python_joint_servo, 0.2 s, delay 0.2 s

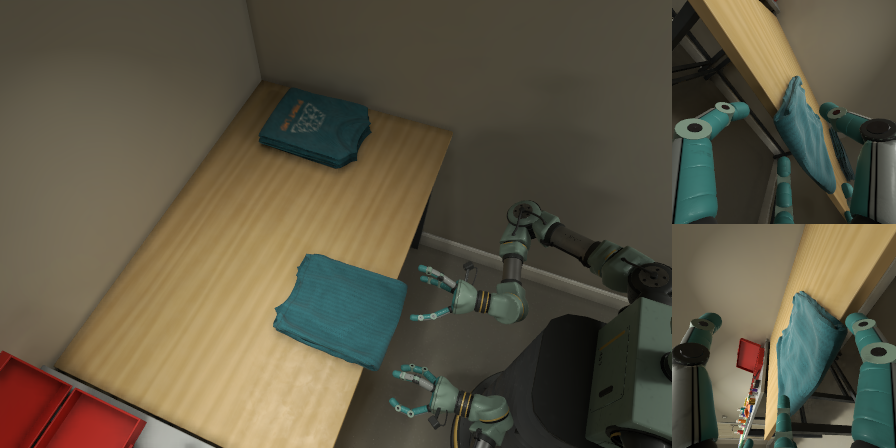R joints 66 36 -96 133 14 -114 -38, 548 -104 92, 99 10 -10, -12 21 -97, 142, tips 0 -82 146, 71 41 146, -71 41 146. L joints 58 39 -97 134 15 -120 -47, 521 144 40, 98 0 -18, 18 0 98, 89, tips 0 53 146, 45 -26 147, -45 -26 146. Torso joints 266. Base. Camera 520 492 1297, 23 -49 -84, -92 -39 -3
right.servo_j([1.145, 0.621, -1.682, 2.315, 0.250, -1.981, -0.670])
right.gripper.move(0.142)
right.move_thumb(0.000, -0.082, 0.146)
right.move_index(0.071, 0.041, 0.146)
right.move_middle(-0.071, 0.041, 0.146)
left.servo_j([1.013, 0.676, -1.687, 2.340, 0.254, -2.089, -0.820])
left.gripper.move(0.089)
left.move_thumb(0.000, 0.053, 0.146)
left.move_index(0.045, -0.026, 0.147)
left.move_middle(-0.045, -0.026, 0.146)
torso.move(0.266)
base.move(0.000, 0.000, 0.000)

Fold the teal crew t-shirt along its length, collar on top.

right.servo_j([1.116, 0.594, -1.687, 2.337, 0.394, -2.174, -0.740])
right.move_thumb(0.000, -0.083, 0.146)
left.move_thumb(0.000, 0.052, 0.146)
left.move_index(0.046, -0.026, 0.147)
